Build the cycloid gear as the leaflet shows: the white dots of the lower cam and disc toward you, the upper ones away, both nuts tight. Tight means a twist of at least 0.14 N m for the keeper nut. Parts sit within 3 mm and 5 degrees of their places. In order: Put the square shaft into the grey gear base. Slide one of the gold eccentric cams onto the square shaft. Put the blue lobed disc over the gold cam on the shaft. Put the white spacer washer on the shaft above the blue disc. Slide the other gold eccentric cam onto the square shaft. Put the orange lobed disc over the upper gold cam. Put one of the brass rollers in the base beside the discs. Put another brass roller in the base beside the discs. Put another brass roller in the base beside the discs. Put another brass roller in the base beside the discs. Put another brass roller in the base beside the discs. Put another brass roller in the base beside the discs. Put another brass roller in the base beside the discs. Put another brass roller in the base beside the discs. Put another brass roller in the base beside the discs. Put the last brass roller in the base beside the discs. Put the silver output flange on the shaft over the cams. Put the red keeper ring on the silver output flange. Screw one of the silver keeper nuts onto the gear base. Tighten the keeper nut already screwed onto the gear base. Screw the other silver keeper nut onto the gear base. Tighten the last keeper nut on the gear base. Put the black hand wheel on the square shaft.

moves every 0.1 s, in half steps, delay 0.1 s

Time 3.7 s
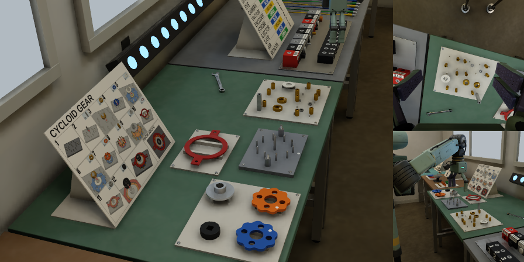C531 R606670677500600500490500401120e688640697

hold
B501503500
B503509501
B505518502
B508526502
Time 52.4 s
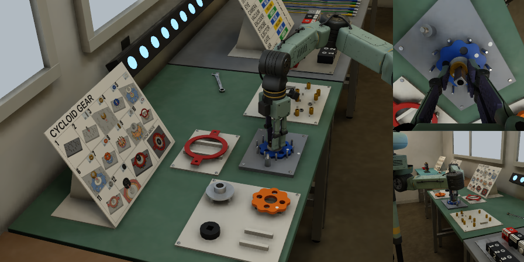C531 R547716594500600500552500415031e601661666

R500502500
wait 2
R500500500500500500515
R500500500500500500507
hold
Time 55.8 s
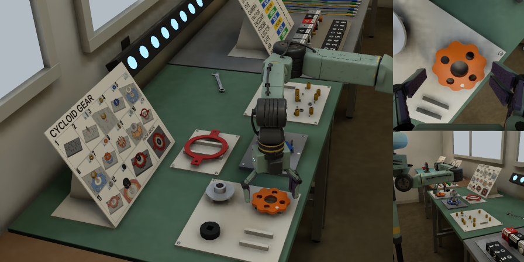C531 R537717530500600500599500517110e559662617

R502504499
R500510497
R500512497
R502510499
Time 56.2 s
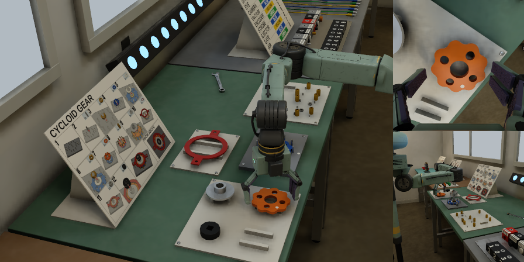C531 R537719530500600500599500516110e559663617

R502508499
R500504500
hold
R500500500500500500481
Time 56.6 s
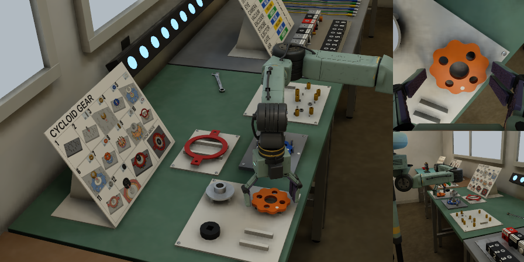C531 R537720530500600500599500517110e559664617

R500500500
hold
hold
hold
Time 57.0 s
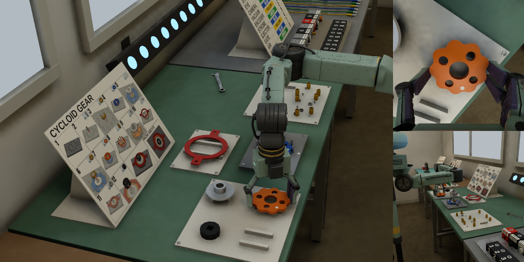C531 R537720529500600500599500517098e559664617

hold
hold
hold
R500488500
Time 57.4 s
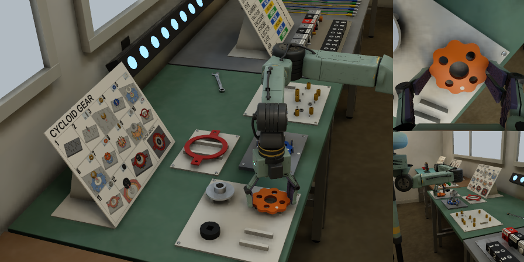C531 R537720530500600500599500517097e559664617

R500472500
R500450500
R500432503500502500500e503462497
R502430514500514500500e508460509
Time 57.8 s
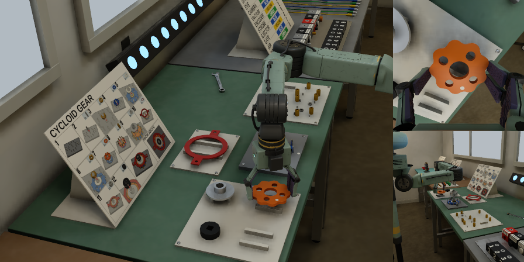C531 R537712530500600500599500516097e559661617

R503444529500530500500e514468525
R506466553500552500500e522474544
R509486572502570499500
R509496582502580499500
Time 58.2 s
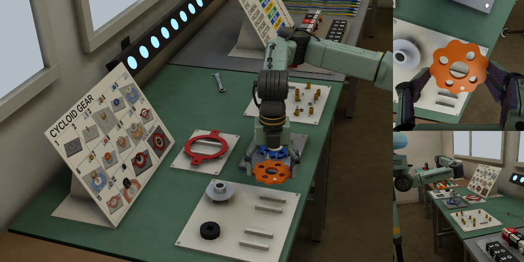C531 R538702538499600500599501487097e562654622

R511500583500582500500e543488571
R511500583500582500500e548486572
R510498586502586499500e553486571
R509500584500584497500e556486565
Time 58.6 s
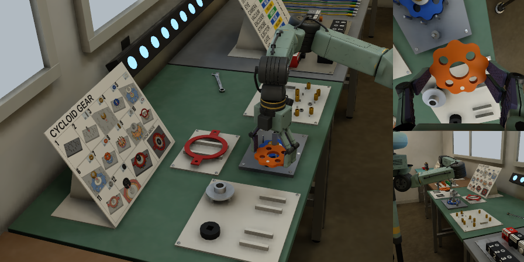C531 R541702557499600500572500430097e572651639

R509500584500582500500
R512500585500584500500
R511498583502584499500e565484555
R509498584502584499500e567480548
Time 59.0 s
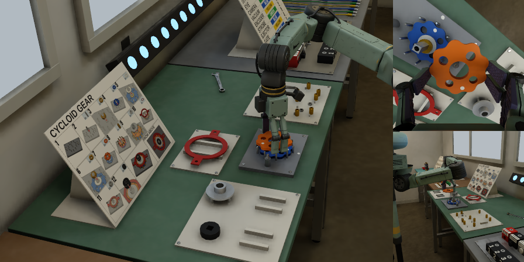C531 R544702575500600500516500401097e585649653

R509500582502580499500e566484543
R510510570500570500500e557494536
R507520554500556500500e545500528
R503540534500534500500e524512516
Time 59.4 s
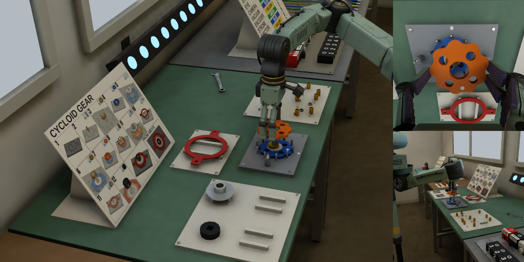C531 R546703592500600500459500409097e600646662

R502554517500516500500e509518508
R501546504e500516503
R500530500e496516501
R500514500
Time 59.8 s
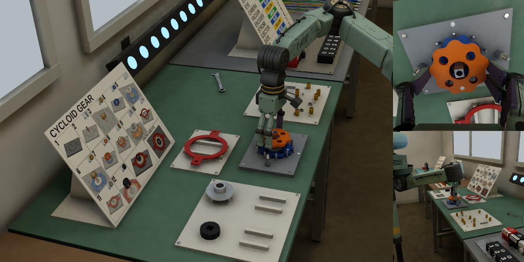C531 R546713595500600500449500414097e603649665

hold
R500500500
hold
hold
R500504497
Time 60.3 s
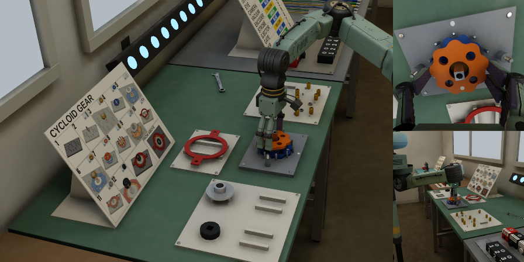C531 R546714595500600500449500414097e603651665

R500510497
R500512500
R500510500
hold
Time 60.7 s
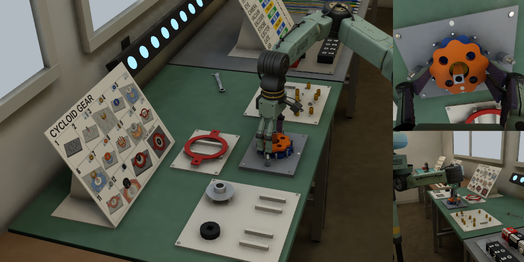C531 R546716595500600500449500414097e603652665

hold
R500502500
R500508500
R500512500
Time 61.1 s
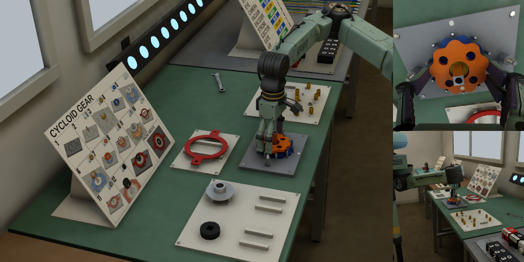C531 R546717595500600500449500414097e603652665

R500510500
R500504500
hold
hold
R500502500500500500514
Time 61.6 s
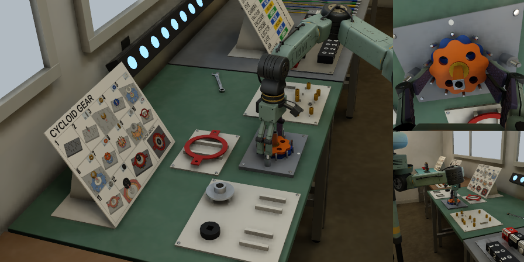C531 R546719595500600500449500414097e602653666

R500502500500500500507
hold
hold
R500492500
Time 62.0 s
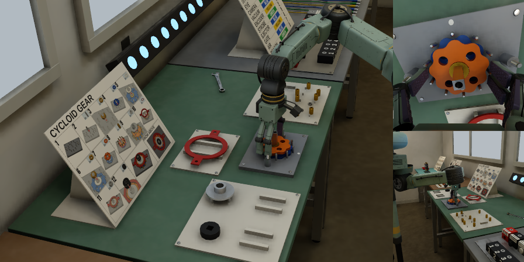C531 R546719595500600500449500414104e602653666

R500480500
R500460500
R500436500e505464493
R503426503e509456492
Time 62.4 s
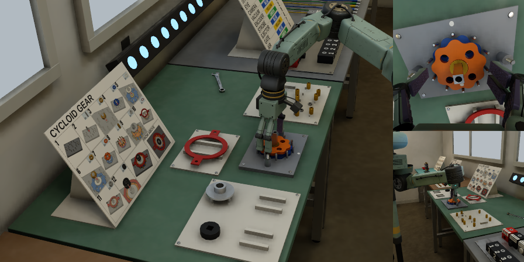C531 R546714595500600500449500414105e603651665

R504432507e514466498
R512452526502500499460e526484509
R524476550502500499460e549500524
R537494574499500498460e577510534
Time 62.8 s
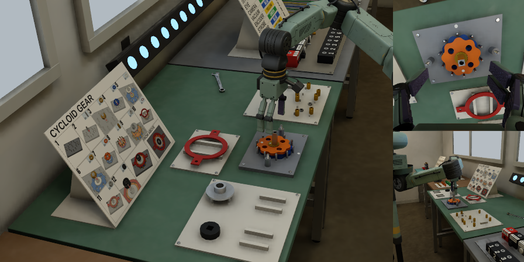C531 R547700598500600500449500414103e607644665

R547500592499500498460
R552500600500500500460
R553500605502502499460
R552500603502500499460e605520518
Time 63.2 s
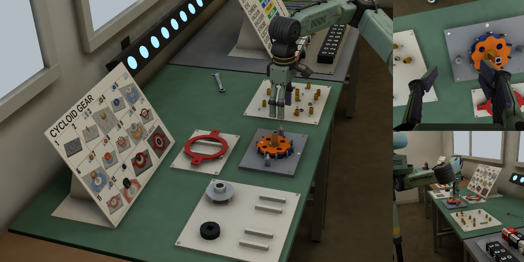C531 R557699616500600500449499414071e627648673

R550500602502500499462e604516511
R547506592e588518504
R541516578e575524502
R527534553e551528501
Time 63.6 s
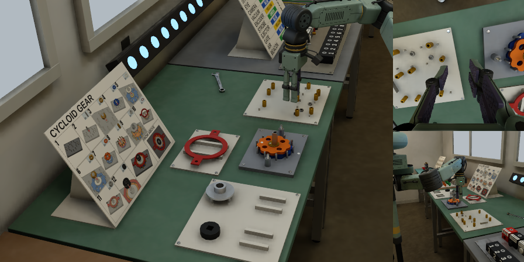C531 R568699638500600500449500414035e649653676

R513554528e528530502
R503558510
R500544503
R500526500
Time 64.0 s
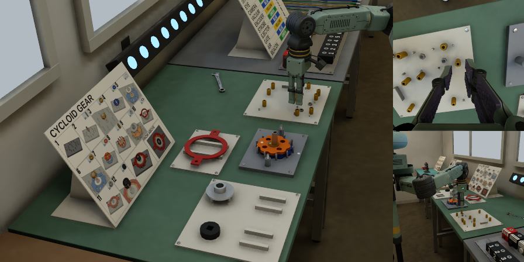C531 R572710646500600500449500414024e656660676

hold
hold
hold
R502510499
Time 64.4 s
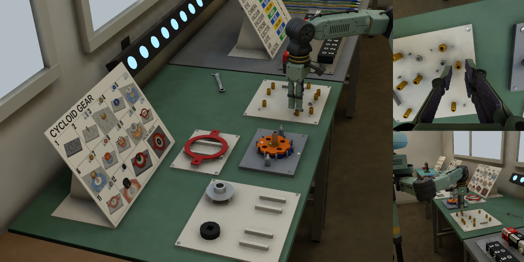C531 R572713646500600500449501414024e656662676

R502520499
R500520500
R501516502
hold
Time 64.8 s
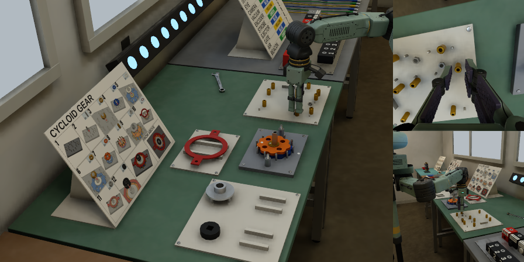C531 R572716646500600500449501414024e657663676

R500502500
hold
R500500500500500500484
R500500500
hold
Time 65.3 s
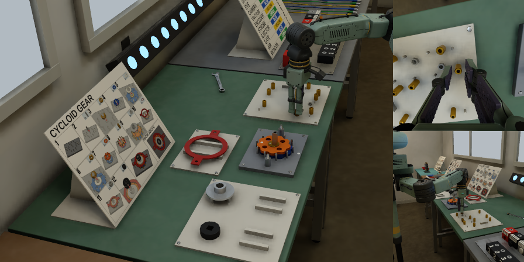C531 R572717646500600500449501414024e657664676

hold
hold
hold
hold
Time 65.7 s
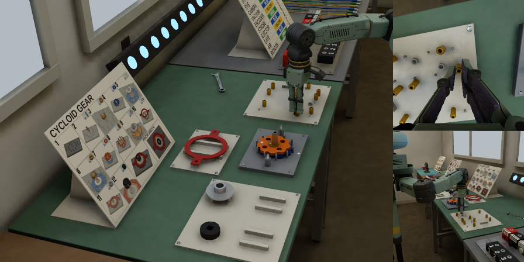C531 R572717646500600500449501414011e657664676

hold
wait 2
R500486500
R500470500
R499446498e496470498
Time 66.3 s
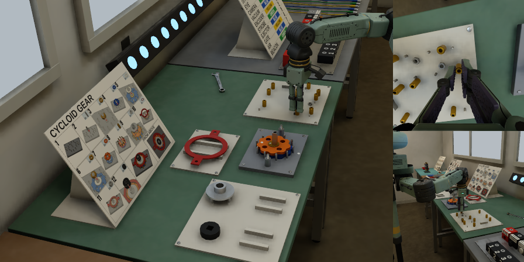C531 R572715646500600500449501414011e657664676

R495430494e490458498
R482438476e470460499
R465458456e445466500
R446482433e418472499
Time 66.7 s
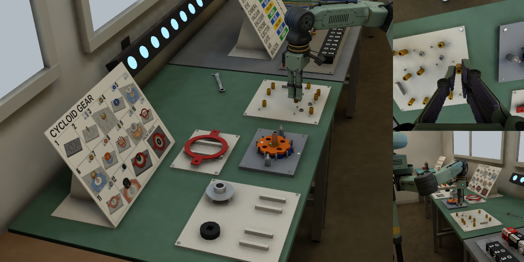C531 R570702642500600501449501414011e654656676

R433492415
R429496411
R429498408
R429498408e392480472
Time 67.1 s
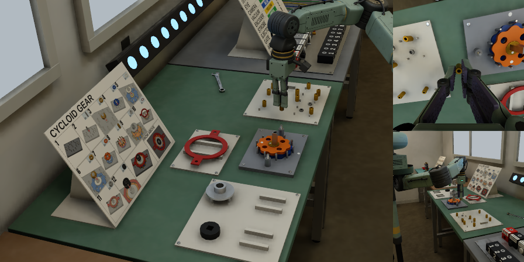C531 R555700624501600501449501414011e632650675

R428498409e395478463
R433496415
R441500424
R455518444
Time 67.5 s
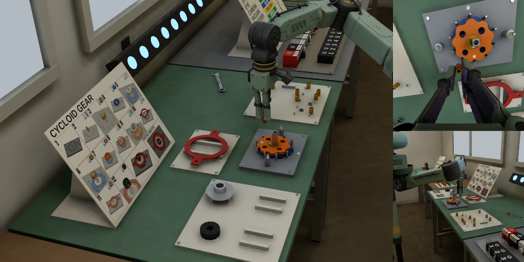C531 R540699605501600501449501414011e608646667

R476534468
R488538486
R497532497
R500518500
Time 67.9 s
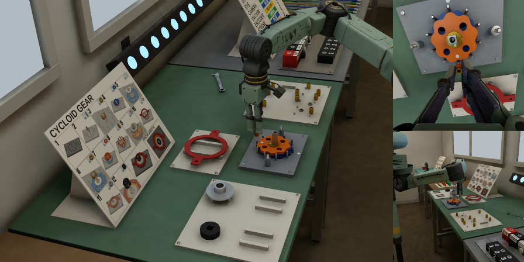C531 R535706599501600501449501414011e598649662

hold
hold
hold
R501506502
R503510503e505498503
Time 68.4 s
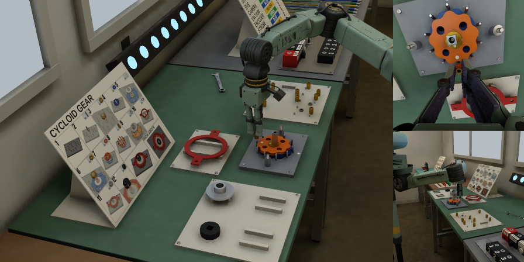C531 R535708599500600500449501414011e598650662

R501512502
R500512500
R500518500
R500522500
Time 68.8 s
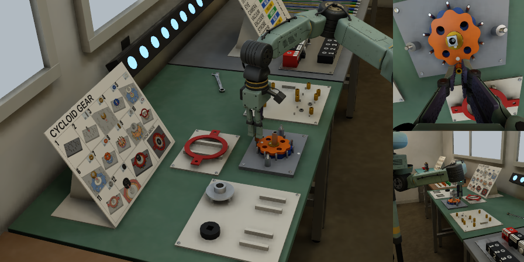C531 R535710599500600500449501414011e598651663

R500520500
R500514500
R501508502
hold
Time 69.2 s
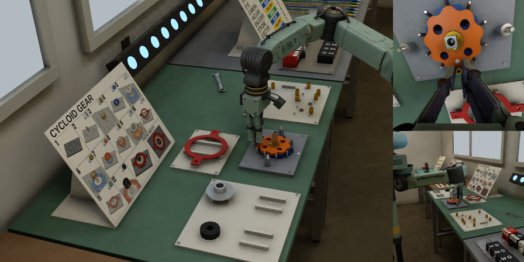C531 R535714599500600500449501414011e598653663

hold
hold
R500500500500498500507
hold
R500500500500500500500
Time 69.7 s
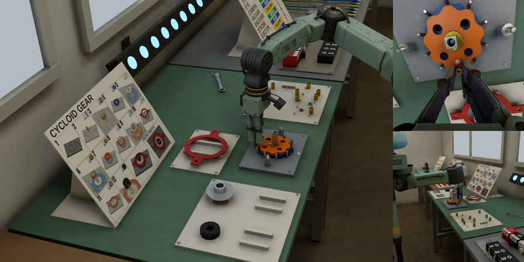C531 R535715599500600500449500414011e598653663

hold
R500494500
R501482502
R502470514500502500506
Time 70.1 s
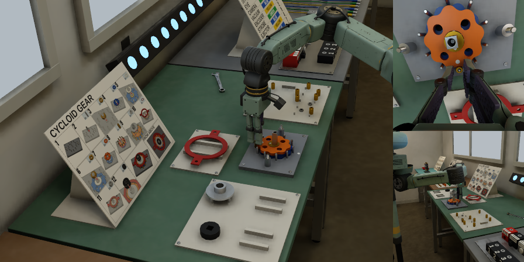C531 R535714599500600500449500414018e598653663

R505464533
R511472559500504500500e548482522
R516484586500506500500
R519492602500506500500
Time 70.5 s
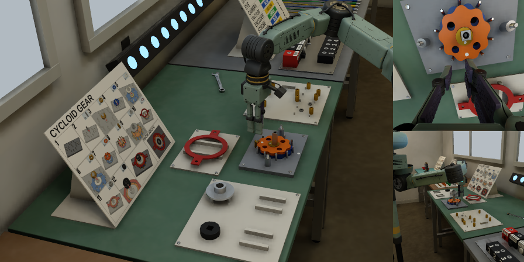C531 R536708606500600500448500415024e604650666

R517496606500506500500
R518496611500506500500e570502524
R520496609502506499500
R520496607502506499500
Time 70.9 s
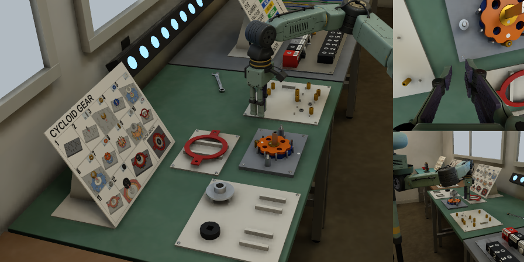C531 R541706630500600500444500417024e620652672

R518496611502506499500e556506513
R517496603500506500500e546500508
R517496594501506502500e539502506
R513508573503506500500e528508505
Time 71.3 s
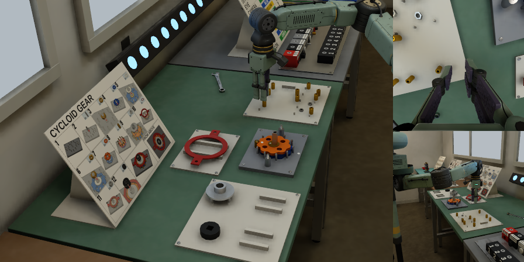C531 R545705653500600499440500420024e632653675

R508528543e514514504
R504538523e505520503
R502536509e504514502
R500524500e501510502
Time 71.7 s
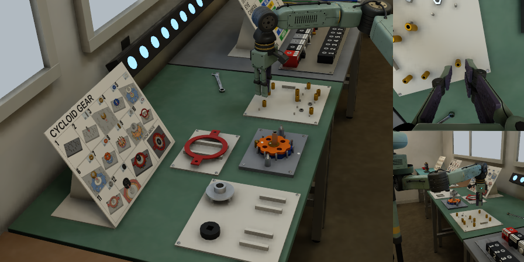C531 R547710664500600500438500421024e636656676

hold
hold
hold
R500510500500502500500
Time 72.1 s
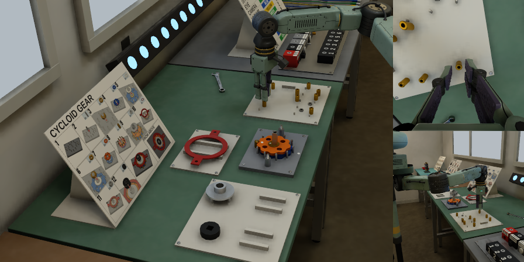C531 R547713664500600500438500421024e637657676

R499520498
R499520498
R500514500
R500508500
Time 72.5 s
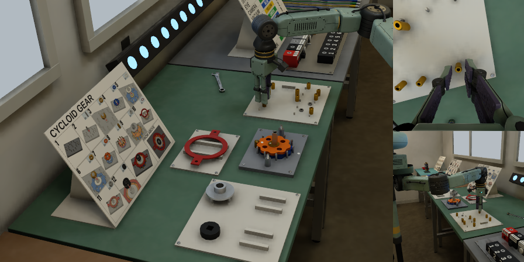C531 R547716664500600501438501422024e636659676

hold
hold
R500500500500500500484
hold
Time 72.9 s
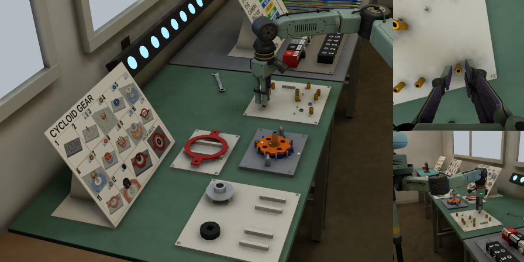C531 R547717664500600501438501422024e636660676

hold
hold
hold
hold
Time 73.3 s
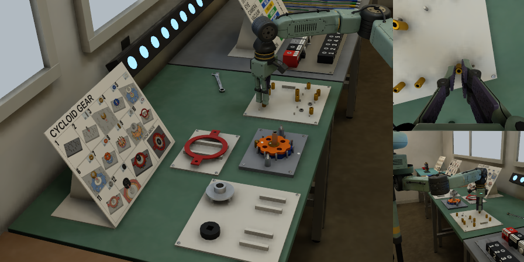C531 R547717664500600501438501422011e637660676

hold
hold
R500486500
R500470500
R499450496e500474497
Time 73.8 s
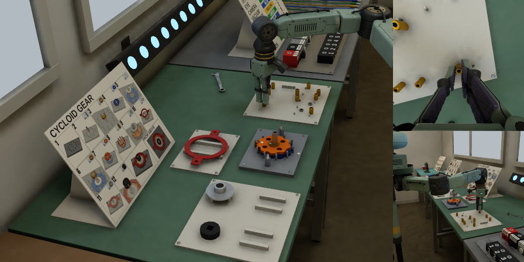C531 R547716664500600500438501422011e637659676

R498440486e496468495
R493452461e486468493
R488476434
R484488408
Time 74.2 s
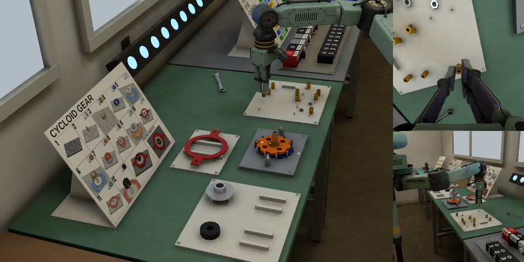C531 R546705660500600500438500422011e635653675

R483490394e455486491
R482492387e446482486
R482492387e440484483
R481494385e434484478
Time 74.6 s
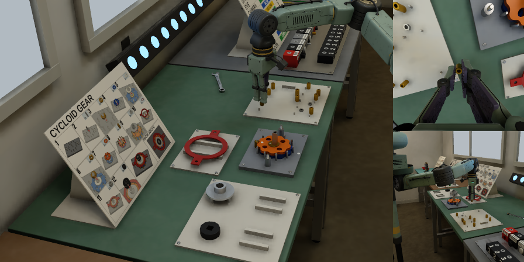C531 R543703638500600501438501422011e625650673

R479492383e430482473
R481492382e425486467
R482492387e423490463
R483492397e428488459
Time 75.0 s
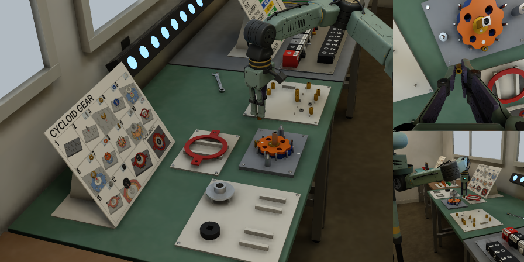C531 R538701612500600501438501422011e609646667

R486496407e438490461
R488514431e454500471
R493532458e470512483
R496536483e487516498
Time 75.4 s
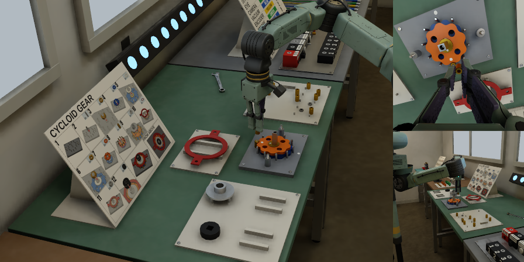C531 R535702592500600501438501422011e595644659

R499530496e497514503
R500518500e501510504
Re503504503
hold
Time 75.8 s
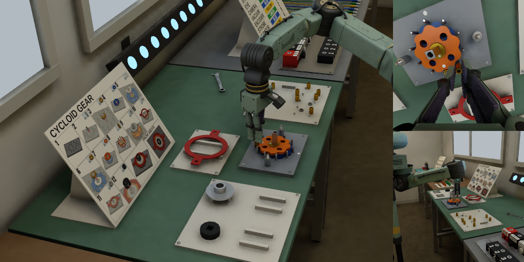C531 R534708590500600501438501422011e593647658

hold
hold
hold
R501504502
R501510502
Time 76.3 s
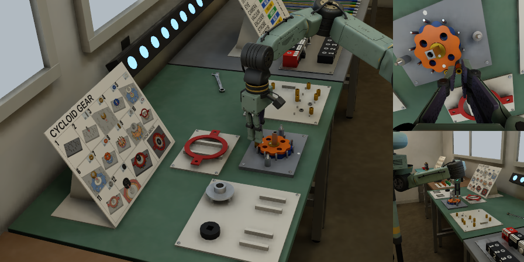C531 R534708590500600500438500422011e593647658

R501512502
R500512500
R500516500
R500522500
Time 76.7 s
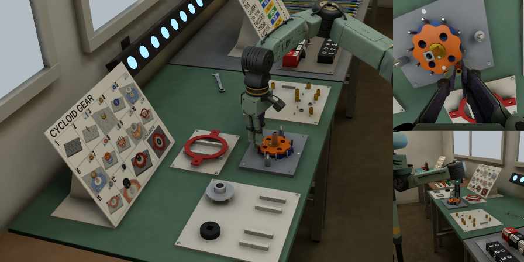C531 R535711590500600501438501422011e593648659

R500520500
R500514500
hold
hold
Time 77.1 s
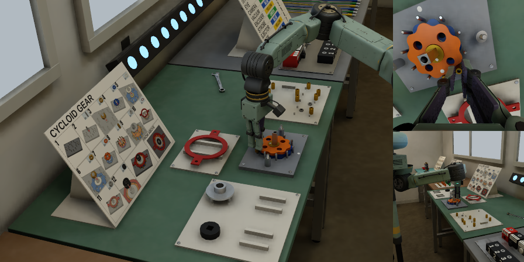C531 R535714590500600500438501422011e593650659

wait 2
R501500502500500500507
hold
R500500500
hold
